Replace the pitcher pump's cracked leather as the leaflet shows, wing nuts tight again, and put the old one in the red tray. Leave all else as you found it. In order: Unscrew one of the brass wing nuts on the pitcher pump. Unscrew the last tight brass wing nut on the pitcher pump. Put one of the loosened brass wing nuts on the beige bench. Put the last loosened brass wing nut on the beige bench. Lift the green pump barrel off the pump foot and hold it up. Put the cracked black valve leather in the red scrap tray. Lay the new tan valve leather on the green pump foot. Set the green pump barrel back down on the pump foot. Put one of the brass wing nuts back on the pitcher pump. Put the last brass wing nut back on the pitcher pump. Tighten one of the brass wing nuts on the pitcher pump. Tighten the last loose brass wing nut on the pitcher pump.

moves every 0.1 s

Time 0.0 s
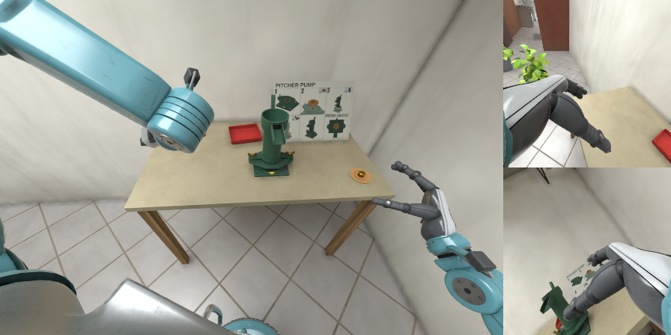C545 R583585321427501568565472571096t515488623i521606624m504606625e613590201 L454568343508568573599487502096t515512623i521394624m504394625e418496307 E521546

hold
L499501500
L497503499498498498500
L494508497496496495500e491501497
L490514495494494492500e487504496
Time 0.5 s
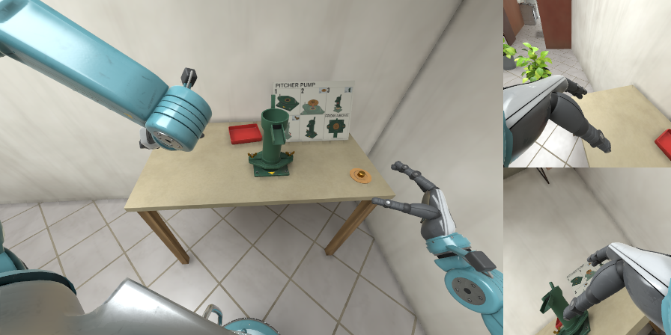C545 R583585321426501568565472571096t515488623i521606624m504606625e613590201 L453569343508570571599484505096t515512623i521394624m504394625e416497306 E521546

L488520492491491489500e481507495
L487525489489488485500e475510493
L488529485487486481500e471514491
L491532481485483476500e467515487
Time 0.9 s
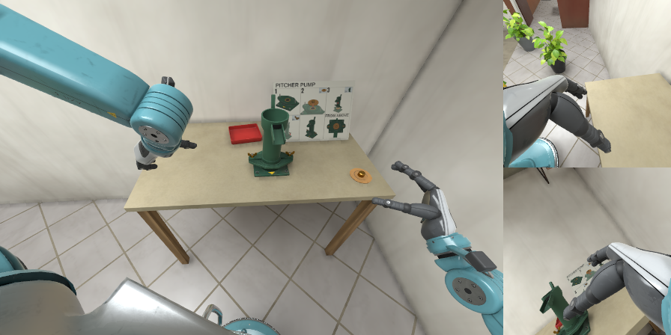C545 R583585321426501568565472571096t515488623i521606624m504606625e613590201 L448580338513577562590465525096t515512623i521394624m504394625e406501303 E521546

L497534477484480472500e463520485
L505534475483478469500e462527484
L514532474482476465500e463532482
L524527474482474462500e464538480
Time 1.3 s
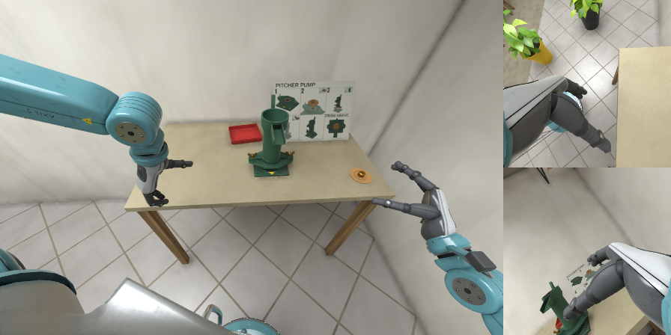C545 R583585321426501568565472571096t515488623i521606624m504606625e614590201 L451595327532581550554441560096t515512623i521394624m504394625e391512296 E521546

L533520476481472459500e466543478
L540513481481470457500e470548477
L544504489480468456500e476553476
L546496496479466456500e481558477
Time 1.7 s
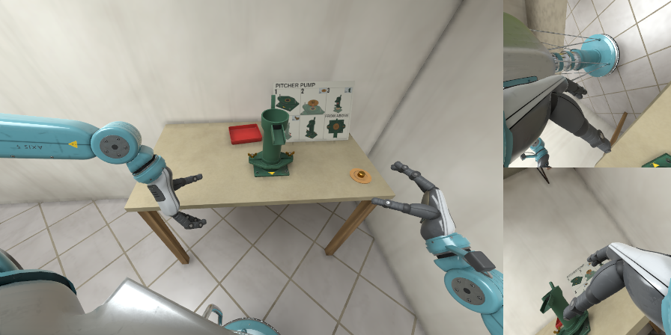C545 R583585321426501568565472571096t515488623i521606624m504606625e614590202 L468600319557565550483450585096t515512623i521394624m504394625e379531287 E521546

L545490503478466456500e489561478
L541487509477466458500e495563479
L537487514475466460500e503565481
L532490516474468463500e510563483
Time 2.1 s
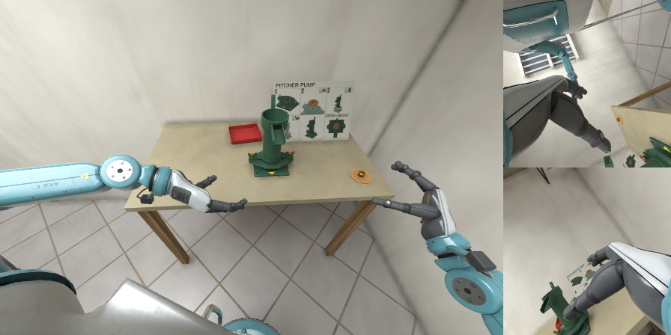C545 R583585321427501568565472571096t515488623i521606624m504606625e614590202 L485594323562546563427507567096t515512623i521394624m504394625e377557279 E521546

L528494516473471466500e516559485
L525498515472473470500
L524503512471476474500
L524508507472480477500
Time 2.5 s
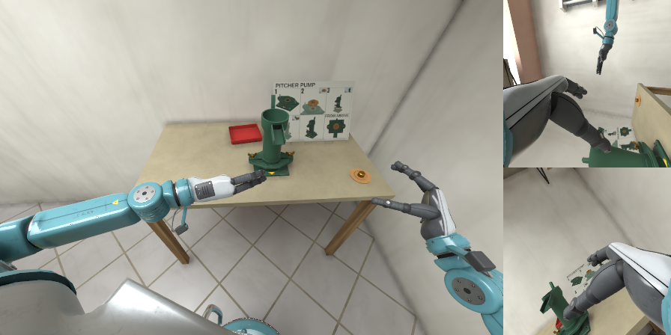C545 R583585321427501568565472571096t515488623i521606624m504606625e614590202 L496594330556547569424562520096t515512623i521394624m504394625e385580274 E521546

L525511502473484480500
L525511498475487484500
L524511495477490488500
L523511493480493491500
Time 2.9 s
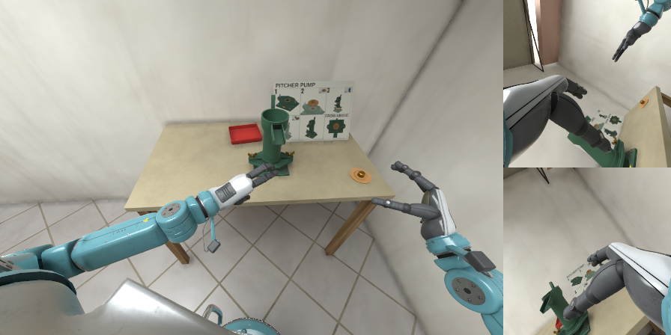C545 R583585321427501568565472571096t515488623i521606624m504606625e613590202 L507599329555557560442579479096t515512623i521394624m504394625e397595271 E521546

L520509492483495493500
L516507492487497494500
L512505493491498496500
L508503495494499498500
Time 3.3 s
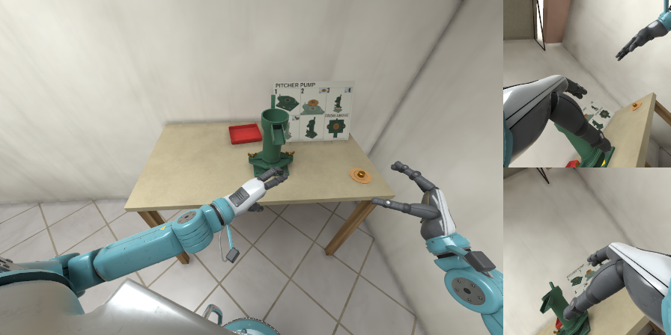C545 R583585321427501568565472571096t515488623i521606624m504606625e613590202 L514602326558563551451577460096t515512623i521394624m504394625e405602270 E521546

Le502500504
hold
hold
L500500500
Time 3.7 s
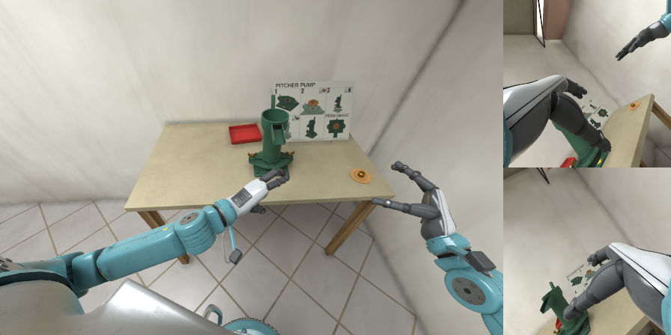C545 R583585321427501568565472571096t515488623i521606624m504606625e614590202 L515603325558564550451577458096t515512623i521394624m504394625e406602271 E521546

R500501499499500498500
R501505498497501491500
R503510496495501481500
R507516492492501472500
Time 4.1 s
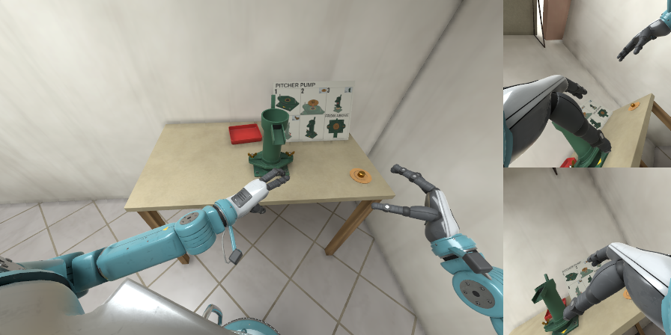C545 R584589320429519568559464572096t515488623i521606624m504606625e614590200 L515603325558564550451577458096t515512623i521394624m504394625e406602271 E521546

R513521488489502463500
R520525483487502456500e500496483
R528526479484501453500e500495482
R533524475483501454500e501492483
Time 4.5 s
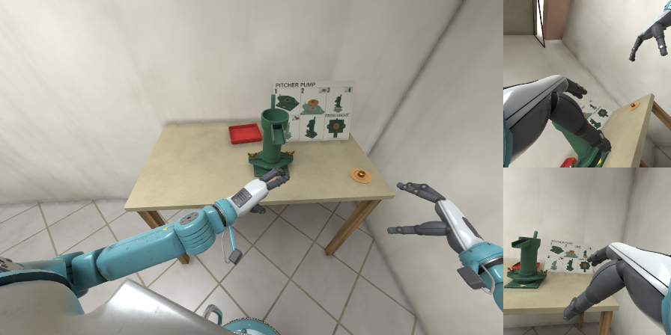C545 R595601312460569560532449580096t515488623i521606624m504606625e614587193 L515602325558564550451577458096t515512623i521394624m504394625e406602271 E521546

R536518473483500457500e501491484
R535513473484500463500e501493487
R528508478487500472500e501494490
R518504486491500483500e501496495
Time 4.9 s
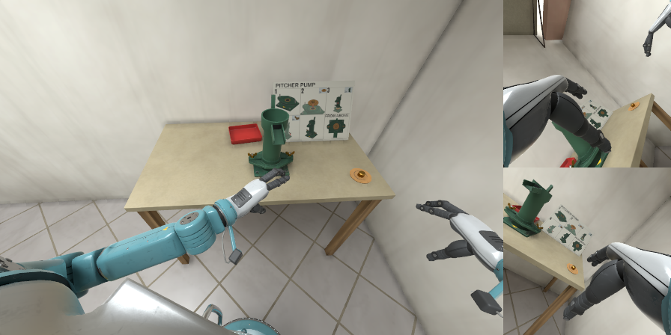C545 R610607301500590544508456590096t515488623i521606624m504606625e615584187 L515603325558564550451577458096t515512623i521394624m504394625e406602271 E521546

R509501494496500493500
hold
R500500500
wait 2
B504501504
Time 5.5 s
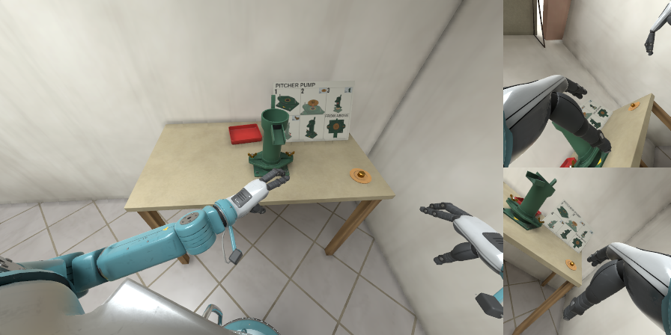C545 R611607300503591542506458590096t515488623i521606624m504606625e615584186 L515603325558564550451577458096t515512623i521394624m504394625e406602271 E521546

B513502511
B524504520
B534507529
B543509537
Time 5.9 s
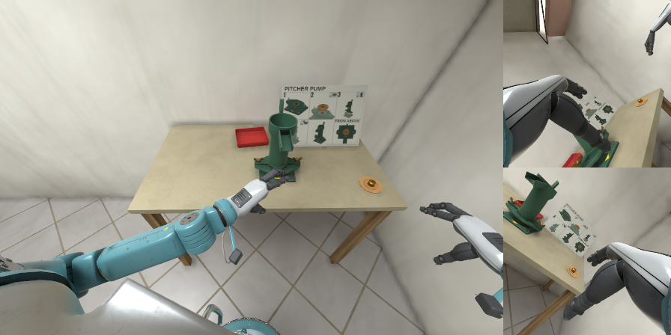C545 R611607300503591542506458590096t515488623i521606624m504606625e615584187 L515603325558564550451577458096t515512623i521394624m504394625e406602271 E521546

B551510544
B557512549
B561513553
B563514555
